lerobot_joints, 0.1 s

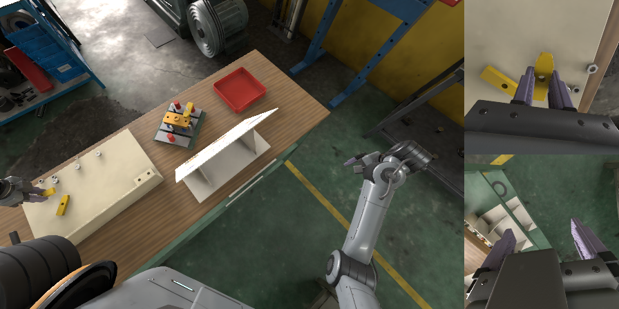R joints 25 12 -1 87 28 -115 17, 542 -360 126, 0 0 -100, -74 -67 0, 94. L joints 105 120 -127 65 -64 3 1, 23 782 51, 0 1 -100, 60 80 0, 26. Torso joints 571. Base. Camera 212 20 778, 34 13 -93, 37 -93 0
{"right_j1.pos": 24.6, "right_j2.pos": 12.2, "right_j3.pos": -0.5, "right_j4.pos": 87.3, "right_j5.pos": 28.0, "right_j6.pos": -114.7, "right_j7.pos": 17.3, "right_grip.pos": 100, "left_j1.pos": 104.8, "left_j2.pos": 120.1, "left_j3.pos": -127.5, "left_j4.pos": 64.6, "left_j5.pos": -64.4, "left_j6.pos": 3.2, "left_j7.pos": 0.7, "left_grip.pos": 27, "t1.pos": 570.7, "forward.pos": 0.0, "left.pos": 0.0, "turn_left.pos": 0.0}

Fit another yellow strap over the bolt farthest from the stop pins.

{"right_j1.pos": 24.7, "right_j2.pos": 12.3, "right_j3.pos": -0.6, "right_j4.pos": 87.5, "right_j5.pos": 27.9, "right_j6.pos": -115.1, "right_j7.pos": 17.4, "right_grip.pos": 100, "left_j1.pos": 106.6, "left_j2.pos": 120.0, "left_j3.pos": -124.6, "left_j4.pos": 72.1, "left_j5.pos": -68.4, "left_j6.pos": -1.6, "left_j7.pos": 10.8, "left_grip.pos": 0, "t1.pos": 568.0, "forward.pos": -0.1, "left.pos": 0.1, "turn_left.pos": 0.0}
